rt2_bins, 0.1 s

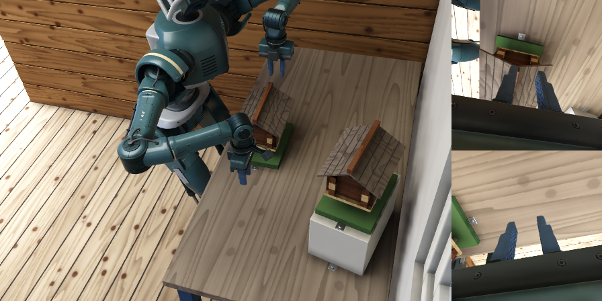R 385 -326 159, 0 0 -100, 16 -99 0, 31. L 311 78 248, 1 -1 -100, 99 16 1, 29. Base. Camera 924 -1248 1359, -38 59 -71, 88 47 -8

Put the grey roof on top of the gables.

0 128 128 128 128 128 128 182 128 144 123 128 128 128 189 128 128 128
